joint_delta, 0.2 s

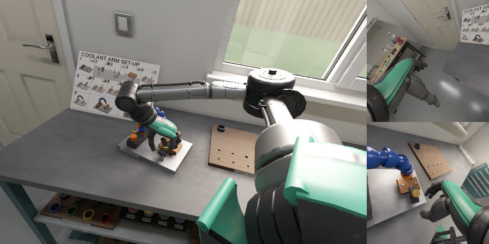R joints 124 70 -122 112 83 -114 162, 405 -401 108, 0 0 -100, -56 -83 0, 42, tips 15 18 124, 24 75 125, 6 76 126, -10 40 66, -21 39 60. L joints 123 -4 -50 54 51 -112 45, 555 -38 489, 0 0 -100, -100 0 0, 96, tips 15 12 123, 21 -106 124, 4 -106 125, -13 -107 122, -28 -104 102. Torso joints 197. Base. Head -53 26. Camera 136 -73 485, 44 -72 -53, -79 -60 15

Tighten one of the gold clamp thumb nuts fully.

R473482501418518510518499t500500500i500500500m500499500r500500500l500500500 L500500500499500501500500 B500500500
